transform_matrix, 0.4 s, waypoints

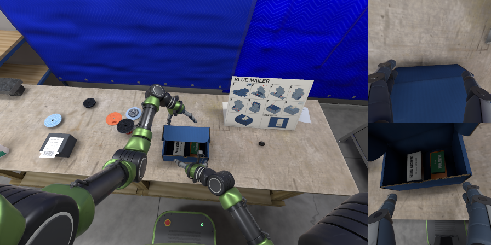R 380 -18 1003, 56 14 -81, -1 -98 -18, 126, tips 0 -75 145, 12 73 147, -12 74 147. L 610 41 1007, -5 -24 -97, -4 -97 24, 126, tips 0 75 145, 12 -74 146, -12 -73 147. Base. Head 3 57. Camera 103 1 1792, 54 3 -84, 5 -100 0
right matrix: 0.827 -0.009 0.562 0.380 -0.109 -0.983 0.145 -0.018 0.551 -0.181 -0.814 1.003; gripper: 0.126; thumb: 0.000 -0.075 0.145; index: 0.012 0.073 0.147; middle: -0.012 0.074 0.147
left matrix: 0.998 -0.044 -0.050 0.610 -0.055 -0.970 -0.238 0.041 -0.038 0.240 -0.970 1.007; gripper: 0.126; thumb: 0.000 0.075 0.145; index: 0.012 -0.074 0.146; middle: -0.012 -0.073 0.147
base: 0.000 0.000 0.000
head: 0.050 1.000

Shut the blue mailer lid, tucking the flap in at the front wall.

right matrix: 0.971 0.033 0.236 0.390 -0.067 -0.912 0.404 -0.057 0.229 -0.409 -0.884 1.081; thumb: 0.000 -0.076 0.145; index: 0.012 0.074 0.147
left matrix: 0.999 -0.032 0.026 0.611 -0.025 -0.970 -0.244 0.166 0.033 0.243 -0.969 1.032; thumb: 0.000 0.074 0.145; middle: -0.012 -0.074 0.146
